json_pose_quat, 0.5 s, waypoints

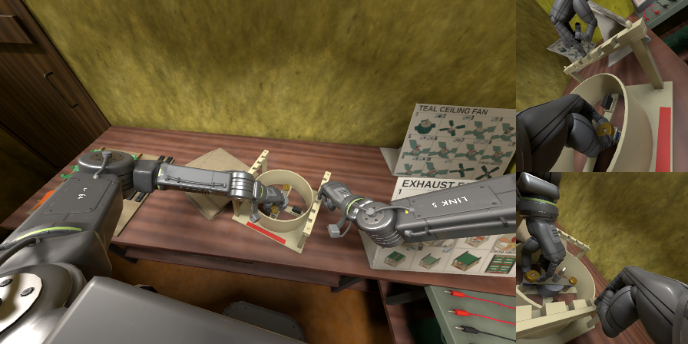R 468 -92 947, 31 17 -94, 82 45 35, 0, tips 18 37 68, 14 43 105, 5 37 63, -9 34 55, -19 32 50. L 446 44 861, 3 -3 -100, -61 79 -5, 7, tips 13 -27 103, 12 -57 105, 6 -37 56, -8 -33 50, -18 -34 45. Base. Head 14 49. Camera 126 20 1416, 64 16 -75, 24 -97 0
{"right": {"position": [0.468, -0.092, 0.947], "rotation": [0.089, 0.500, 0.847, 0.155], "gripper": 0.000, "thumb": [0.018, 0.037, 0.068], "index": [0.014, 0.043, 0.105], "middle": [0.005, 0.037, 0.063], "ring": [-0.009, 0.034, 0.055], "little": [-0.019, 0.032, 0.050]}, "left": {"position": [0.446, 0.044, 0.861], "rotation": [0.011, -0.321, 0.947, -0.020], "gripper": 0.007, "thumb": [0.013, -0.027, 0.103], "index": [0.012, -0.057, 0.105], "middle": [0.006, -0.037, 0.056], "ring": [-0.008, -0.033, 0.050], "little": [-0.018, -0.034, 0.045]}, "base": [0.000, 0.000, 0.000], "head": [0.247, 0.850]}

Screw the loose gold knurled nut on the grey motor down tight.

{"right": {"position": [0.468, -0.093, 0.938], "rotation": [0.085, 0.500, 0.849, 0.149], "ring": [-0.008, 0.034, 0.056], "little": [-0.019, 0.032, 0.051]}, "left": {"position": [0.448, 0.043, 0.861], "rotation": [0.000, -0.016, 1.000, -0.023], "gripper": 0.000, "thumb": [0.019, -0.066, 0.079], "index": [0.023, -0.012, 0.075], "middle": [0.006, -0.038, 0.053], "ring": [-0.008, -0.034, 0.048], "little": [-0.018, -0.034, 0.044]}}
